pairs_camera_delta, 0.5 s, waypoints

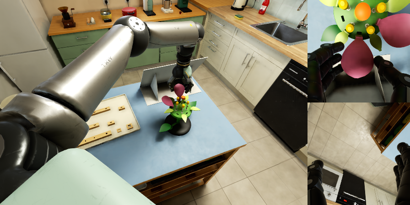R 539 118 210, 0 67 74, -83 -41 37, 126, tips 0 -75 145, 23 74 147, 0 74 147, -23 74 147. L 135 -75 806, 1 68 73, -99 8 -7, 57, tips 0 36 145, 23 -34 147, 0 -38 147, -23 -33 147. Base. Head 34 48. Camera 777, 0 -67 -74

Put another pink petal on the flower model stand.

R: position x=+0 y=+0 z=+0 | L: position x=+0 y=+8 z=+6 rotation rx=+0.2 ry=+0.0 rz=+0.0 grip=-16 thumb thumb_x=+0 thumb_y=-2 thumb_z=+0 index index_x=+0 index_y=+0 index_z=+0 middle middle_x=+0 middle_y=+3 middle_z=+0 ring ring_x=+0 ring_y=+0 ring_z=+0 | base forward=+0 left=+0 turn_left=+0.0 | head pan=+0.1 tilt=+0.0
